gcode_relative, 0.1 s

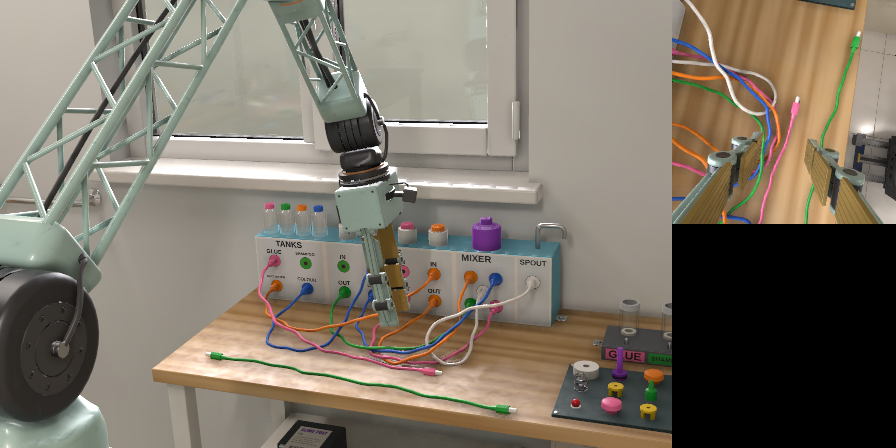R 876 -95 126, 2 -17 -99, -100 -4 -1, 60. Camera -576 -621 761, 88 38 -29, 38 -92 -6

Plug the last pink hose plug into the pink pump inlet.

G91 G1 X-2.2 Y-6.2 Z-7.9 A0.1 B0.3 C-1.4 S60.2
